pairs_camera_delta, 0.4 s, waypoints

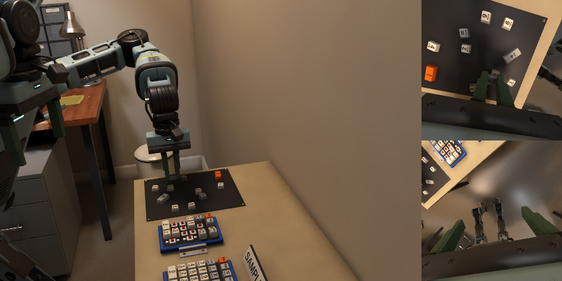R -306 6 695, 6 91 40, -21 40 -89, 110. L -104 92 1053, 8 95 30, -98 14 -16, 16. Base. Camera 546, -6 -91 -40

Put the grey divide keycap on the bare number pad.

R: position x=+0 y=+0 z=+0 | L: position x=+59 y=+54 z=-144 rotation rx=+0.1 ry=+0.5 rz=-0.1 grip=-4 | base forward=+0 left=+0 turn_left=+0.0
